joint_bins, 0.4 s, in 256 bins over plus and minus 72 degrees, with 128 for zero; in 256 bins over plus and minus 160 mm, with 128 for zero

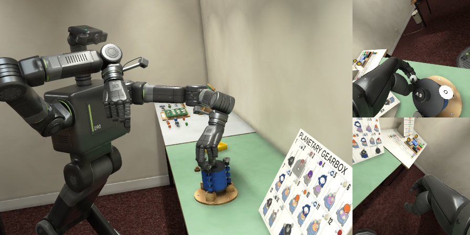R joints 143 45 -112 116 -88 102 -74, 416 -241 352, 0 0 -100, 70 -71 0, 21, tips 15 22 124, 15 72 126, 6 44 74, -10 40 66, -22 39 59. L joints 85 20 -80 67 110 -71 -53, 531 9 142, -1 0 -100, 11 99 0, 19, tips 16 -30 124, 24 -64 126, 6 -63 125, -10 -43 56, -22 -42 51. Torso joints 294. Base. Camera 1139 -1039 628, -55 80 -24, 84 53 -12

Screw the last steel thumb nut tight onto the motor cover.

128 128 128 128 128 128 128 57 128 128 128 128 128 128 128 128 128 128 128 128 128 128 128 134 96 126 70 135 79 50 11 128 128 128 128 128 128 128 128 128 128 128 128 128 128 128 127 128 128 128
